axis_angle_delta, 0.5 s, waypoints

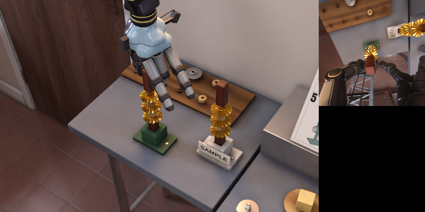R 535 -240 1115, 0 1 -100, -18 -98 -1, 42, tips 0 -34 176, 30 125 157, 0 31 178, -30 122 160. Camera -74 -903 1952, 48 50 -73, 68 -73 -6

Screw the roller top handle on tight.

position: 0.1 0.2 0.1; rotation: 0.00 -0.01 1.00 48.4; gripper: 4.2; thumb: 0.0 0.0 0.0; index: 0.0 0.0 0.0; middle: 0.0 0.0 0.0; ring: 0.0 0.4 -0.4
